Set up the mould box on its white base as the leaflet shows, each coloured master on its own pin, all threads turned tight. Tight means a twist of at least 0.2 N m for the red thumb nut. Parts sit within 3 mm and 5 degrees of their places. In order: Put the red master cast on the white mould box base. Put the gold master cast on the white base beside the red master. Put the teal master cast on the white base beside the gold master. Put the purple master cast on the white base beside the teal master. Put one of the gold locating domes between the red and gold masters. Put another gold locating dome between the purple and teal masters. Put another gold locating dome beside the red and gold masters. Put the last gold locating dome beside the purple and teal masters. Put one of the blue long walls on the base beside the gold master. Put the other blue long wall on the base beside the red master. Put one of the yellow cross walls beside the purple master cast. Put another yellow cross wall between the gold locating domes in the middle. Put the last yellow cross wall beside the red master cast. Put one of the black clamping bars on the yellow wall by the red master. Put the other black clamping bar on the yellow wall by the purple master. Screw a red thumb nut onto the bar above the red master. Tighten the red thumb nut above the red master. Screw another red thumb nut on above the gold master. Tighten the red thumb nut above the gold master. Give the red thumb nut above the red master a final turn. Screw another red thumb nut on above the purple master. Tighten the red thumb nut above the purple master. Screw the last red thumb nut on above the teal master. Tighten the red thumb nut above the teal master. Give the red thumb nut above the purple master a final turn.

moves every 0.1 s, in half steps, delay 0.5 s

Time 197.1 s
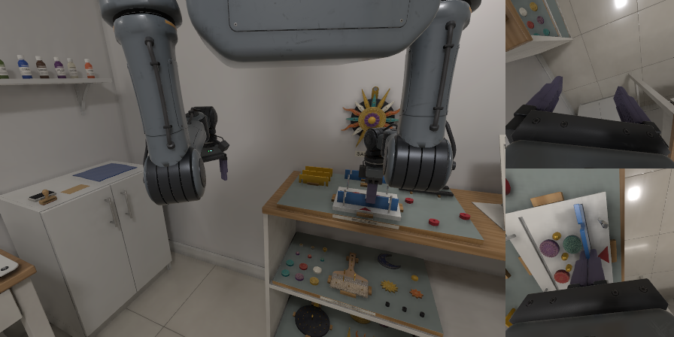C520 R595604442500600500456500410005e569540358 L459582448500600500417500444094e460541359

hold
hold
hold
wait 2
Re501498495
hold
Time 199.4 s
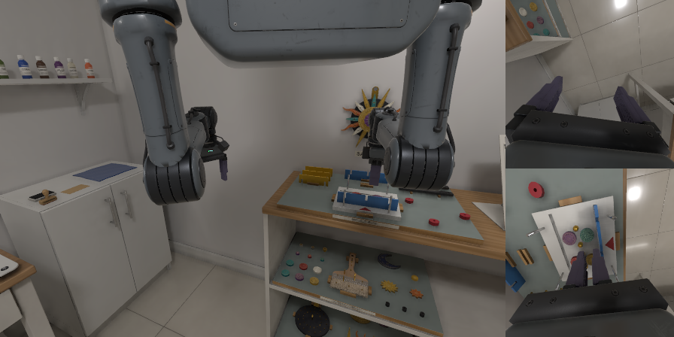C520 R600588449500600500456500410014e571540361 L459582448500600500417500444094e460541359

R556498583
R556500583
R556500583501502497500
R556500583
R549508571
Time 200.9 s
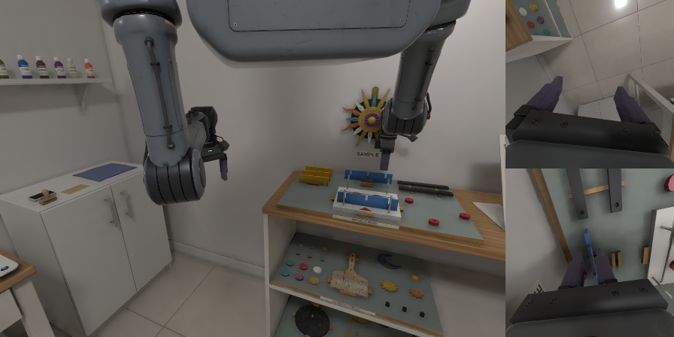C520 R636596500500600499455499411024e598528419 L459582448500600500417500444094e460541359

R498534501
R500534500
R500530500
R500524500
R500514500
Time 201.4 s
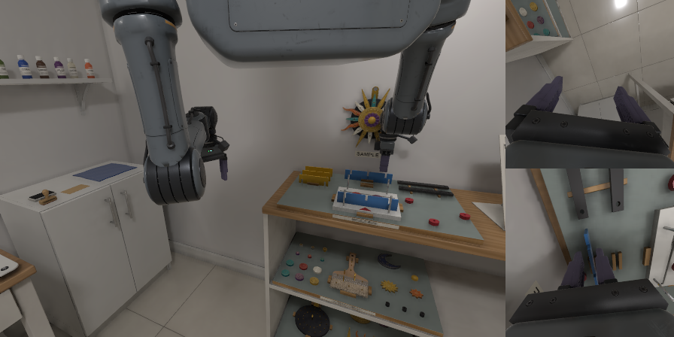C520 R636598500500600500456499410024e598528419 L459582448500600500417500444094e460541359

hold
hold
R500500500502500499476
hold
hold
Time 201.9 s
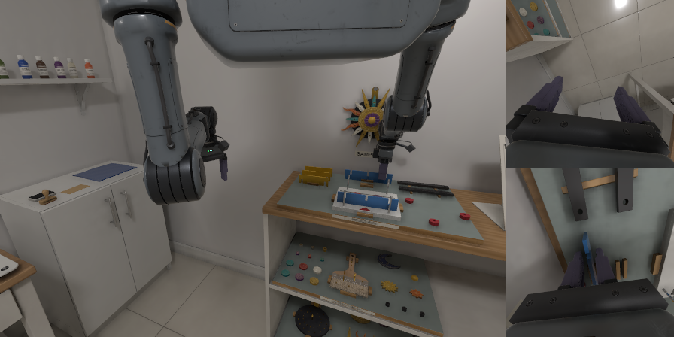C520 R635606500499600500456499410024e599526421 L459582448500600500417500444094e460541359

hold
hold
hold
hold
hold
R500498500
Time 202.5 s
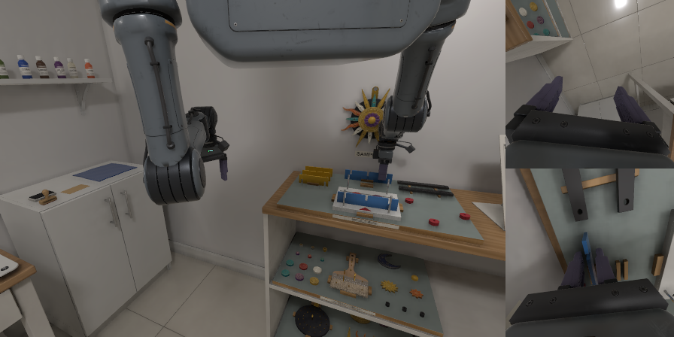C520 R635607500500600500456500410024e599526421 L459582448500600500417500444094e460541359

R500484500
R500466500
R499438498
R495418491
R486420469
R475436443
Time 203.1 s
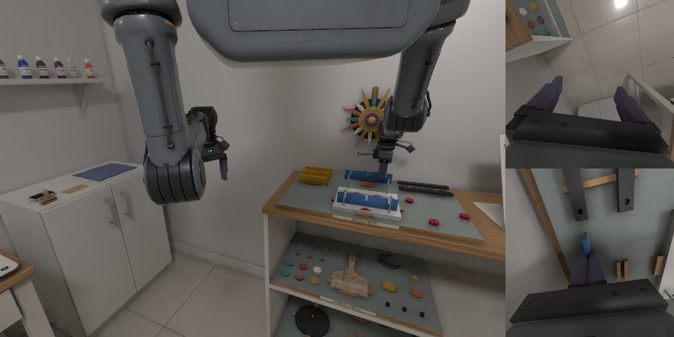C520 R635606500500600500456500410005e599526421 L459582448500600500417500444094e460541359

R463464422
R457488409
R455500406
R455502406e460524412
R456504407498498501500e461518411
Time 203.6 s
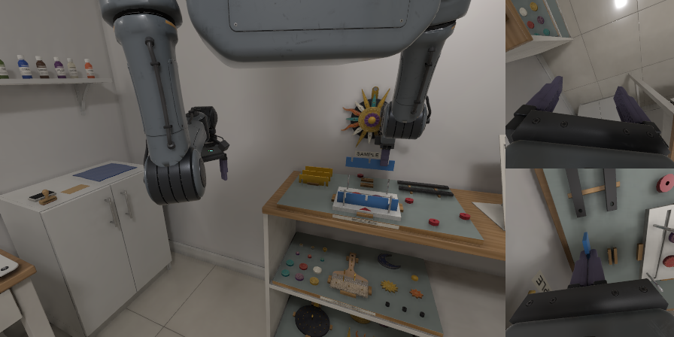C520 R634589497500600501456501410005e595531415 L460582448500600500417500444094e460541359

R460510412
R470528438
R486544469
R495544491
R499538498
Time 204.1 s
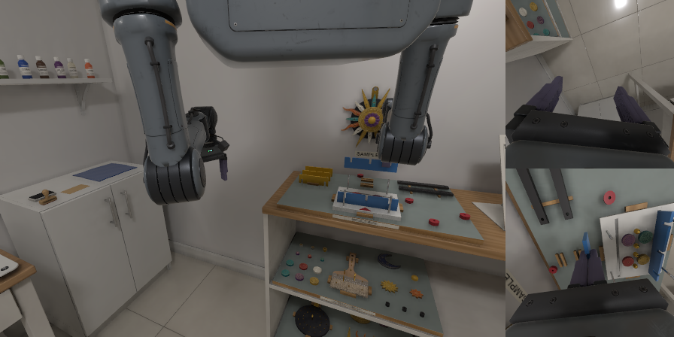C520 R623584473500600501456501410005e583540392 L459582448500600500417500444094e460541359

R500534500
R500528500
R500516500
hold
hold
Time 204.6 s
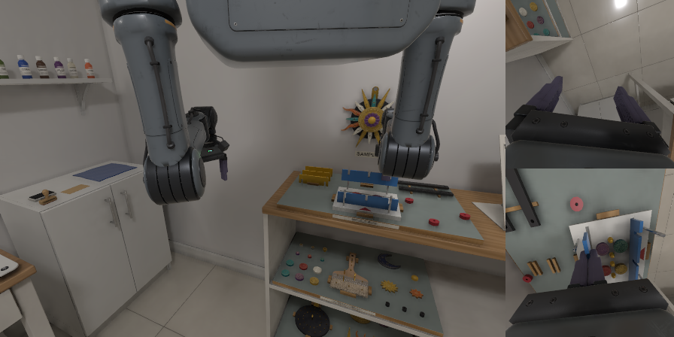C520 R616592460500600500457500410005e576542378 L459582448500600500417500444094e460541359

hold
R501508502
R501518502
R500520500498502501500
R500518500
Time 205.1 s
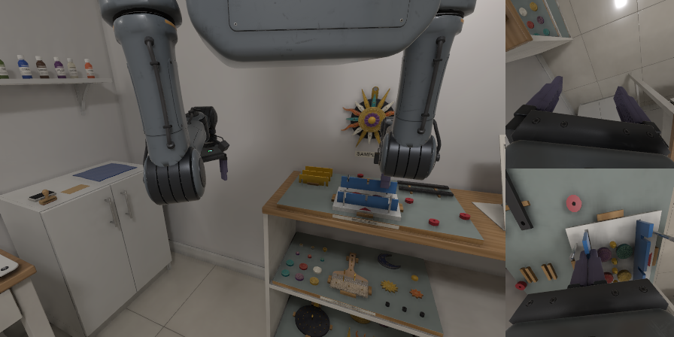C520 R616598459500600500457500410005e577542378 L459582448500600500417500444094e460541359

R500516500
R500512500
hold
R500502500
hold
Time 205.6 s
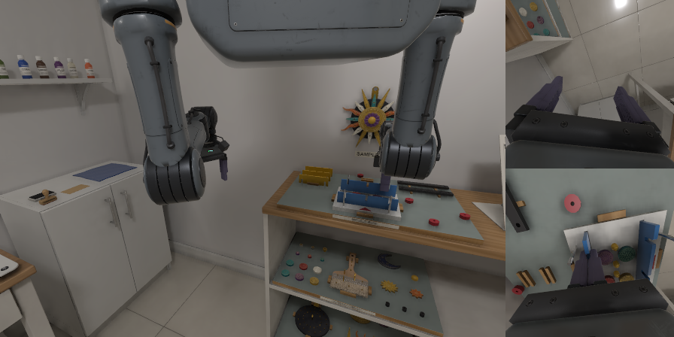C520 R616602460500600499456499410005e577542378 L459582448500600500417500444094e460541359

R500502500
R500502500500500500510
R500502500500500500509
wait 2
R500498500
R500486500
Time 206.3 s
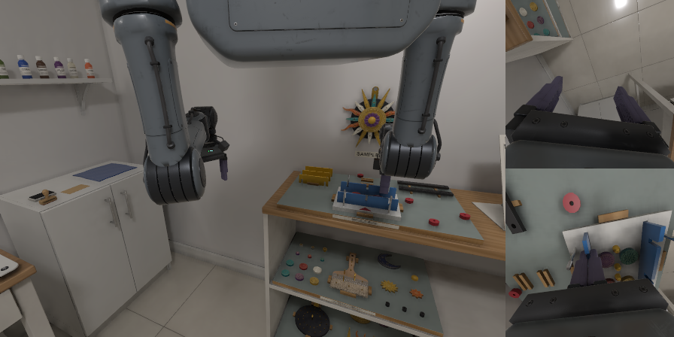C520 R616604460500600499456499410005e577542378 L459582448500600500417500444094e460541359

R500472500
R500452500
R500438500
R501446502
R501464502
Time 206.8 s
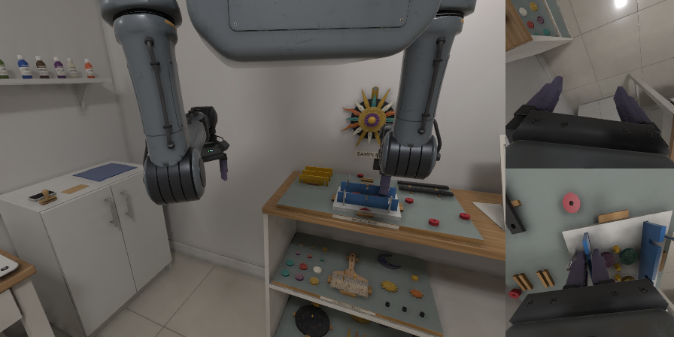C520 R616604460500600499456499410014e577542378 L459582448500600500417500444094e460541359

R500484500
hold
hold
R500500500
B500501500
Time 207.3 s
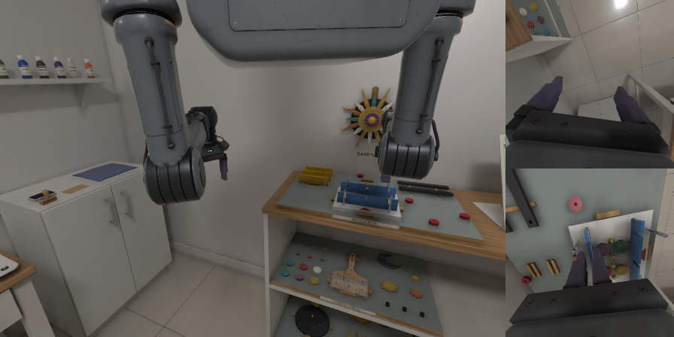C520 R616591460500600500456500410014e576542379 L459582448500600500417500444094e460541359

B504507500
B511519499
B519532499
B524542499
B527547499
B528548498
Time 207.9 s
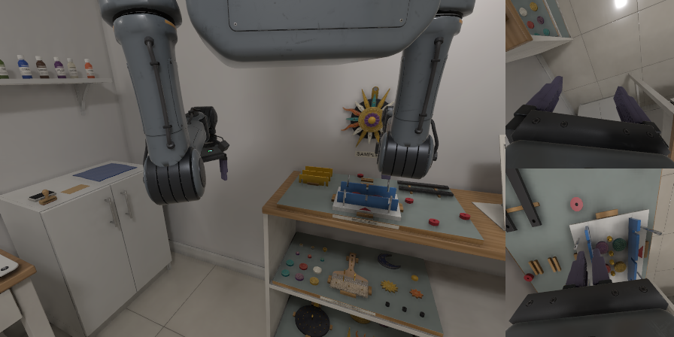C520 R616589460500600499456499410014e576542379 L459582448500600500417500444094e460541359

B526545498
B522538499
B515527499
B508513500
hold
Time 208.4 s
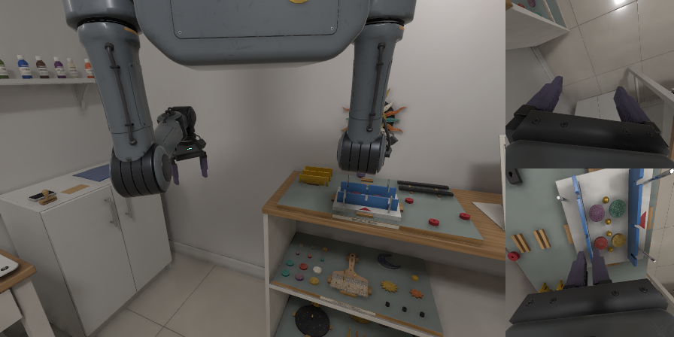C520 R592589471500600499456499410014e552542391 L435582460500600500417500444094e436541371

hold
hold
hold
hold
hold
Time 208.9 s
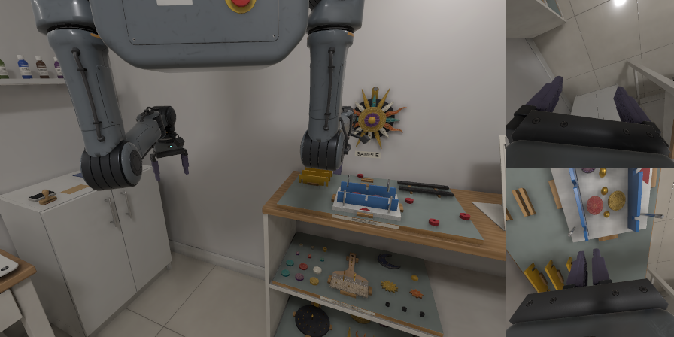C520 R578589477500600499455499410014e539542397 L422582467500600500417500444094e423541378

R499500503500500500510
R490504515
R479510531
R463518555
R449524578
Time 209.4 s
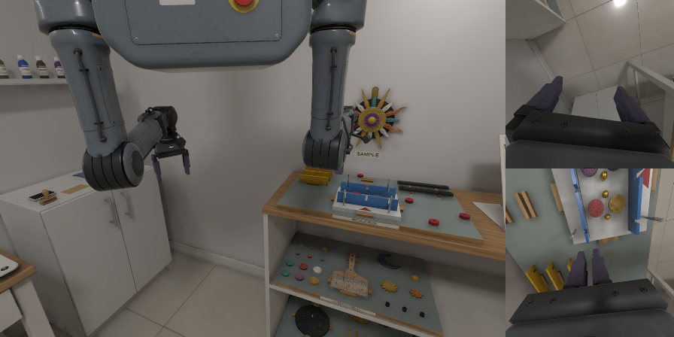C520 R579589477500600499455499410014e539542397 L423582466500600500417500444094e423541378

R444524585502498499500
R446524581
R458520563
R474512542
R488504519
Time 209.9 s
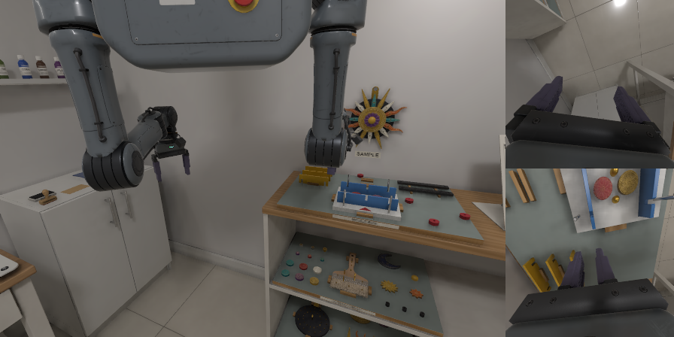C520 R573592486500600499456499410024e541542401 L423582466500600500417500444094e423541378

R496500505
hold
hold
R499514498
R499528498
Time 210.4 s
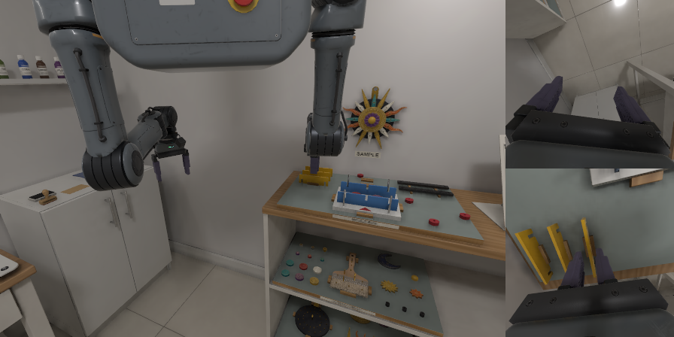C520 R562597504500600500456500410024e544539415 L423582467500600500417500444094e423541378

R499534498
R500534500
R500530500
R500524500500500500476
hold
R500502500
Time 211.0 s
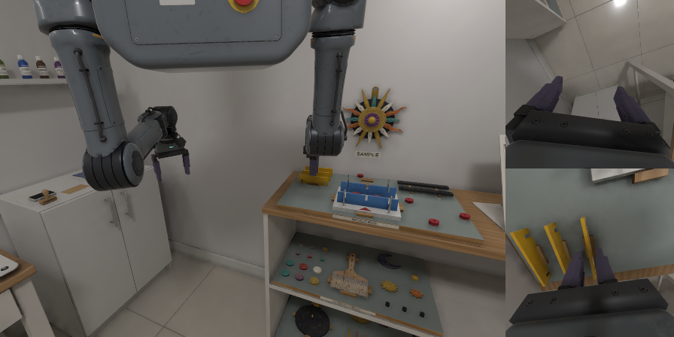C520 R562601504500600500456500410024e544539415 L423582466500600500417500444094e423541378

R500500500
hold
hold
hold
hold
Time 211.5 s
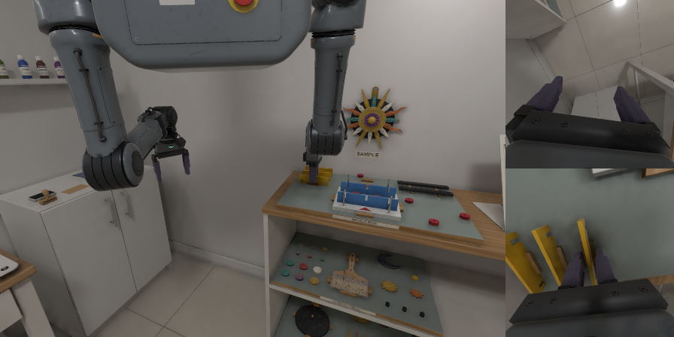C520 R562608504500600500456500410024e544539416 L423582466500600500417500444094e423541378

R500498500
R500484500
R501464497500504500500
R507440477500524500500
R516428453500546500500
R525446426500556500500
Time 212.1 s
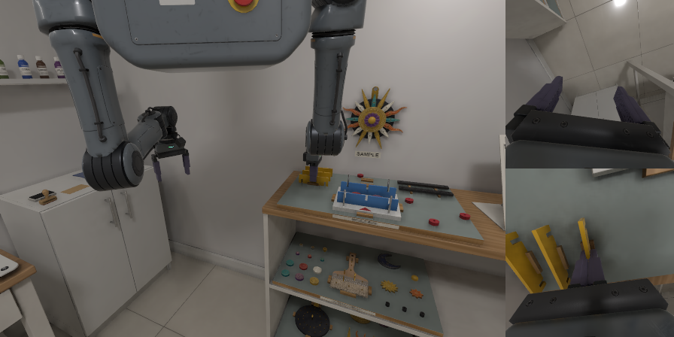C520 R562607504500600500456500410005e544539416 L423582466500600500417500444094e423541378

R531472409498558501500
R535490399498556501500
R540498401500556500500
R551500406498556501500
R562500413497556499500
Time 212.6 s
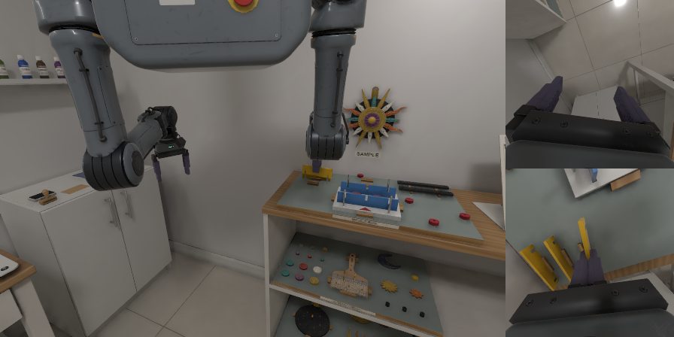C520 R564594497500600501436501423005e543540410 L423582467500600500417500444094e423541378

R573500423499556498500
R582500431500556500500
R590502443500556500500e508500502
R596500454499554498500e523502514
R598500457497552499500
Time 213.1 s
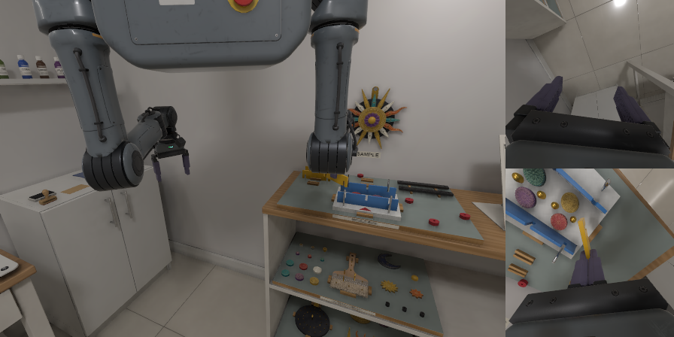C520 R576591470499600500406500467005e540542389 L423582466500600500417500444094e423541378

R591500461500548500500
R570500472499536498500
R546498484499524498500
R523500491
R506500499500502500500
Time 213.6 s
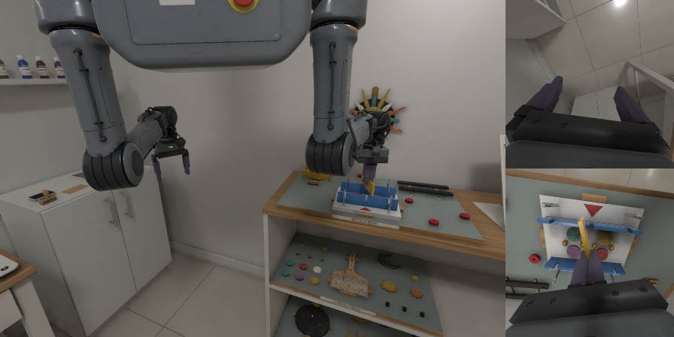C520 R600592452500600500402500520005e539542386 L423582467500600500417500444094e423541378

hold
hold
hold
R500502500
R500506500
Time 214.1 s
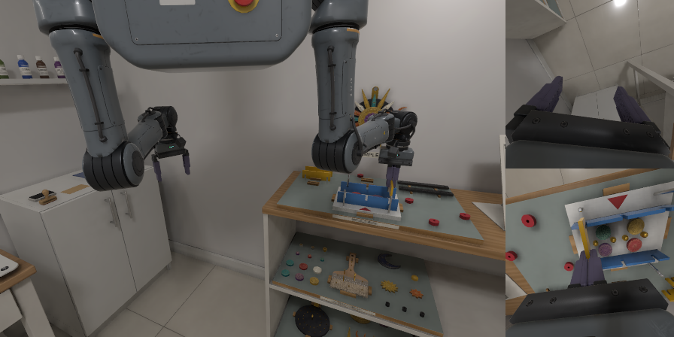C520 R614592447500600500410500544005e545542391 L423582466500600500417500444094e423541378

R500508500
R500510500
R500512500
R500512500
R500510500
R500510500499502498500
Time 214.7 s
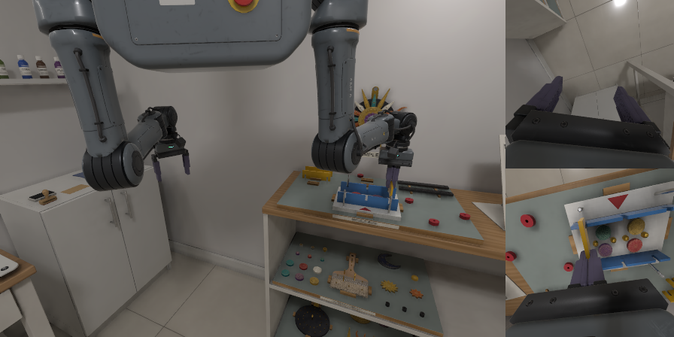C520 R614593447500600500410500543005e545542391 L423582466500600500417500444094e423541378

R500512500
R499512498500500500500
R500510500
R500510500
R500510500
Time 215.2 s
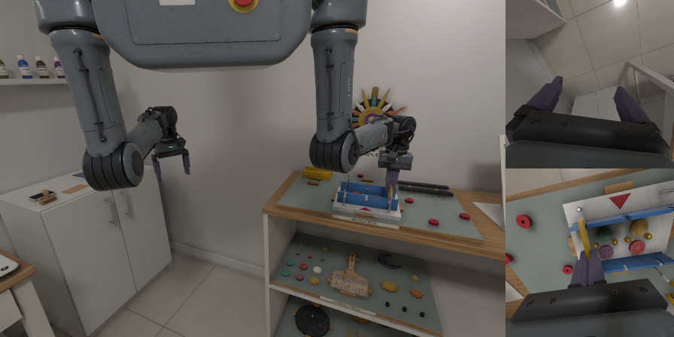C520 R614596447500600500410500544005e544542392 L423582467500600500417500444094e423541378

R500510500
R500510500
R500512500
R500512500
R500510500
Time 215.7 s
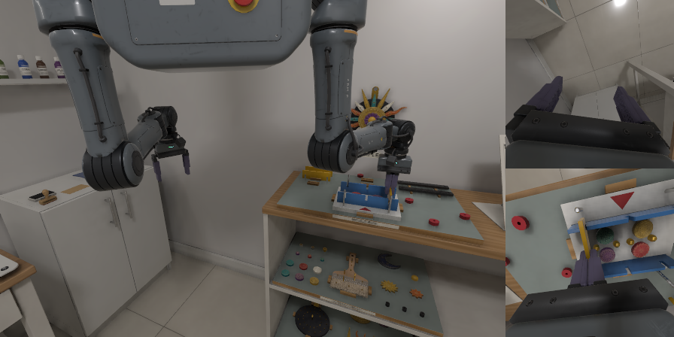C520 R614599447500600500410500544005e543542393 L423582467500600500417500444094e423541378

R500510500
R500510500
R500506500
hold
hold
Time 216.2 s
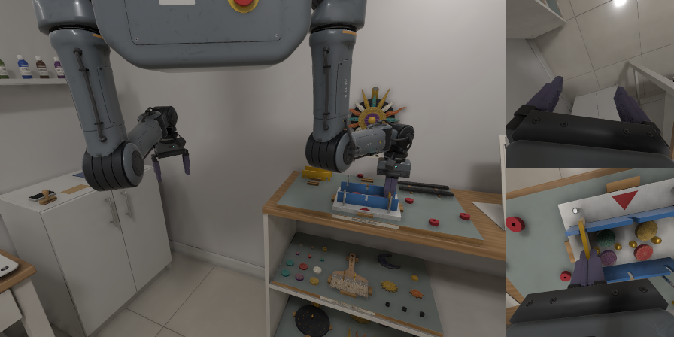C520 R614602447500600500410500544005e542542394 L423582466500600500417500444094e423541378

R500502500
R500502500500500500510
R500502500500500500509
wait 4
R500498500
R500486500
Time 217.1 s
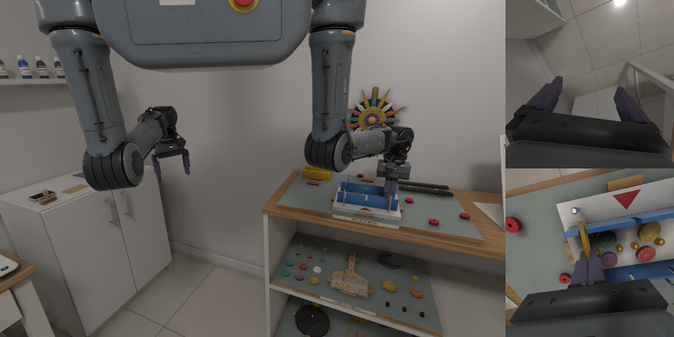C520 R614604447500600500410500544005e541542395 L423582466500600500417500444094e423541378

R500468500
R499442503500498500500
R496420509500494500500
R478436537500476500500
R455472569500456500510
R441496587501446502500
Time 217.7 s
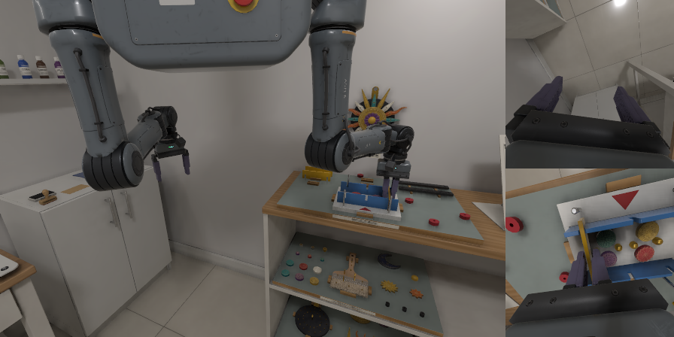C520 R613602447500600500410500544014e542542395 L423582467500600500417500444094e423541378

R440500590501442502500
R443500588500442500500
R443498588500444500500
R442500589500444500500
R442500589500444500500
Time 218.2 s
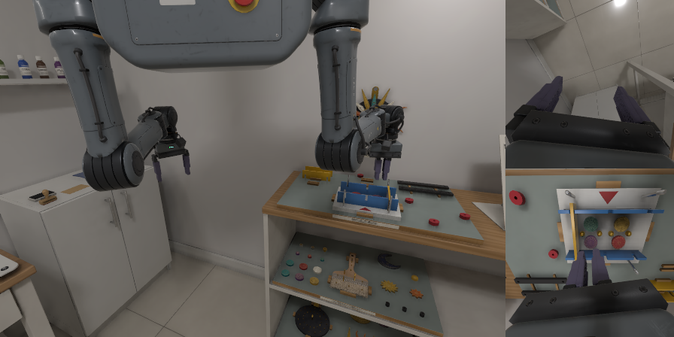C520 R607588457501600500402501521014e546542391 L423582466500600500417500444094e423541378

R443500588501444502500
R443500588501442502500
R443500588500442500500
R443500588500444500500
R445502587501446502500
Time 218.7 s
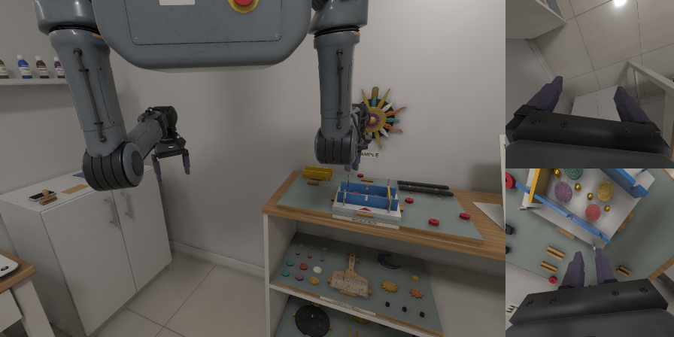C520 R591588483501600499406501467024e548541402 L423582467500600500417500444094e423541378

R446506581501448502500
R463520555503464501500
R484536524502484499500
R497542502500496500500
R500534500
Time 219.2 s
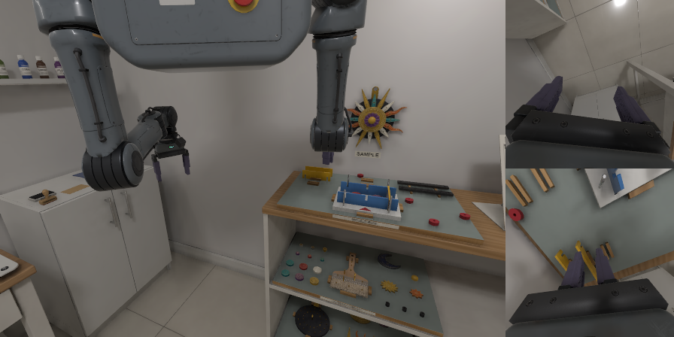C520 R575588507501600499437500422024e549538419 L423582466500600500417500444094e423541378

R501518502
hold
hold
hold
R499514498
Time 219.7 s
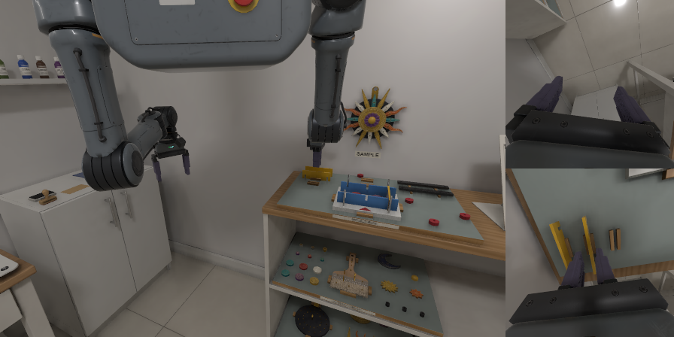C520 R569596517500600499456500410024e549534430 L423582466500600500417500444094e423541378

R496528498
R499534498
R500532500
R500528500
R500524500501500502476
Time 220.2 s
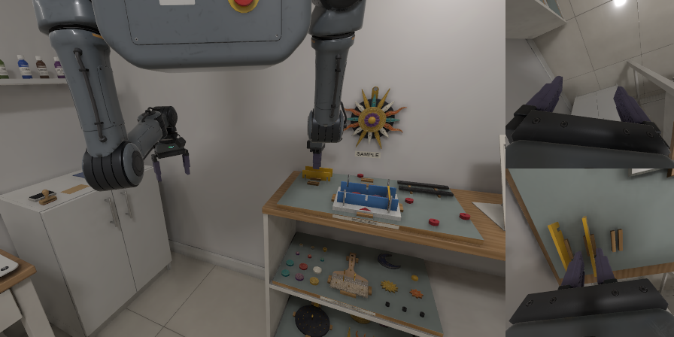C520 R569598518500600500456500410024e549534430 L423582467500600500417500444094e423541378

R500514500
hold
hold
R499500498
hold
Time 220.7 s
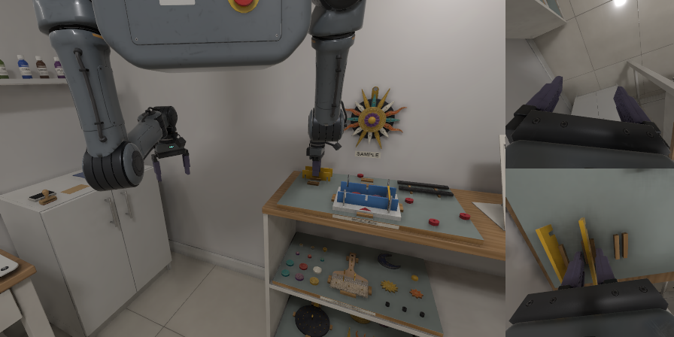C520 R569606517500600500456500410024e549533431 L423582467500600500417500444094e423541378

hold
hold
R500498500
R500484500
R503464498500504500500
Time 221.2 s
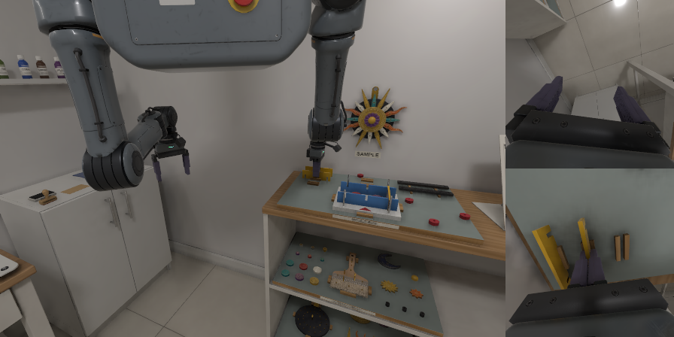C520 R569607517500600500456500410005e549533431 L423582466500600500417500444094e423541378

R520442490499522498500
R541428480499542498500
R564438466500554500500
R581460456500558500500
R587482447498556501500
R587494443498554501500
R578502432500556500500
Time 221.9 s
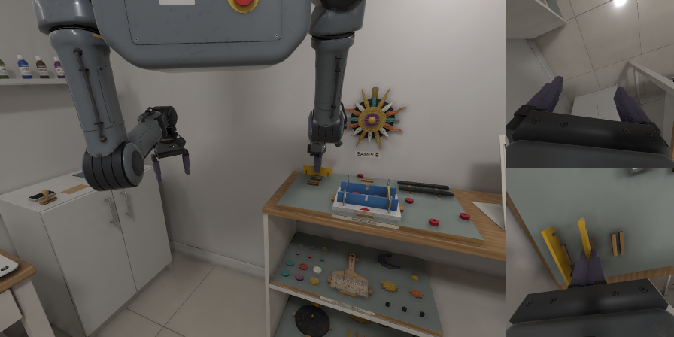C520 R570600516500600500449500414005e549534429 L423582467500600500417500444094e423541378

R565502418499558498500
R545504408499560498500
R524504401500560500500
R505504396498556501500e486514422
R492504395498554501500e485510418
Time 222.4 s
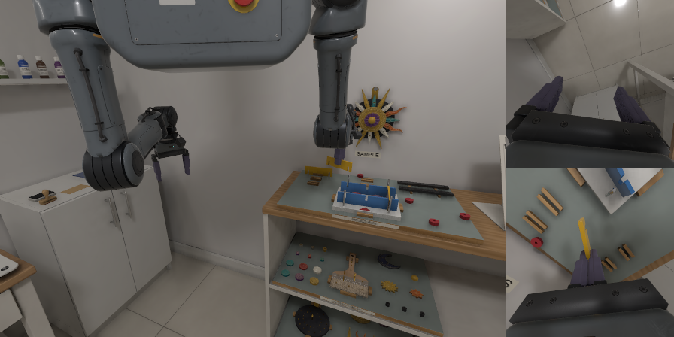C520 R591590503499600500413500451005e552537422 L423582467500600500417500444094e423541378

R486504399499550498500e477506416
R483506405497546499500e471502422
R486504427498536501500e475500443
R491502454500522500500e484500465
R495500480500510500500
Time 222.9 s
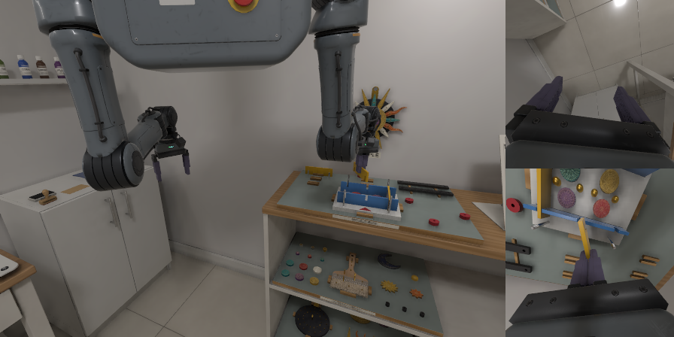C520 R602591477500600501400500506005e550541404 L423582466500600500417500444094e423541378

hold
hold
hold
R500502500
R502504499
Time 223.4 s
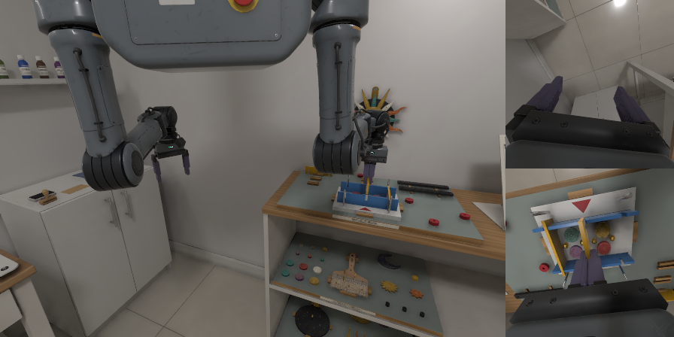C520 R598591455500600500410500543005e543541386 L423582466500600500417500444094e423541378

R503508501
R501510502
R500510500
R499510498
R500512500
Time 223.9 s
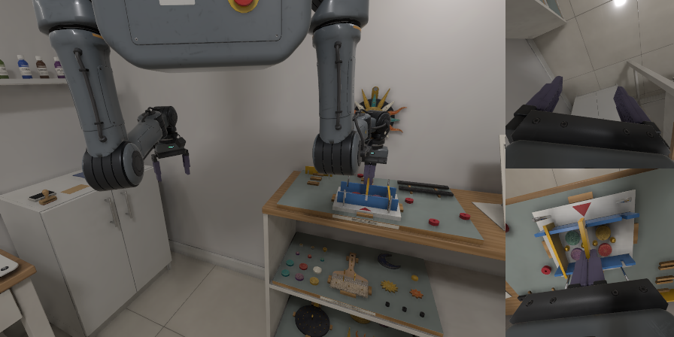C520 R598592454500600500410500544005e543541386 L423582466500600500417500444094e423541378

R498512501
R498510501
R500510500
R502510499
R500510500
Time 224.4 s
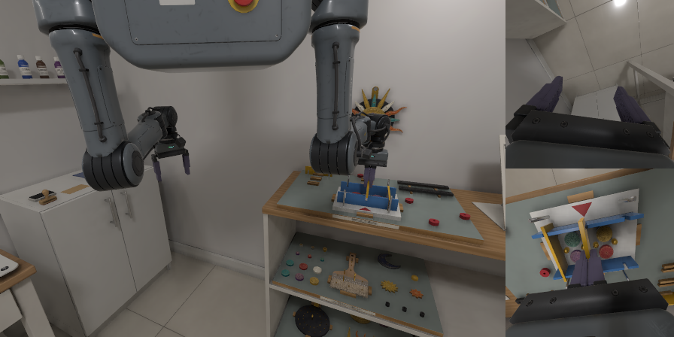C520 R598595454500600500410500544005e542542387 L423582466500600500417500444094e423541378

R500512500
R500512500
R500510500
R500510500
R500510500
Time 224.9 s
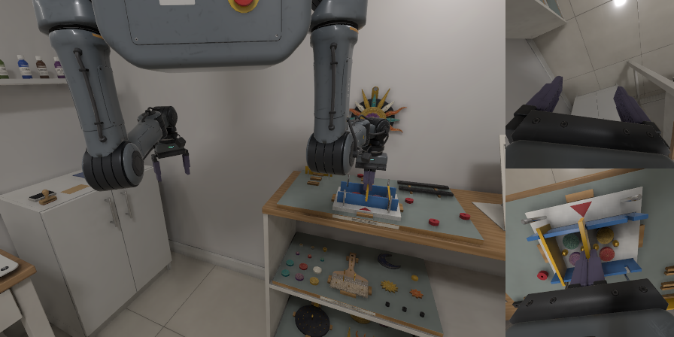C520 R598598454500600500410500544005e540542388 L423582467500600500417500444094e423541378

R500510500
R500510500
R500512500
R502512499
hold
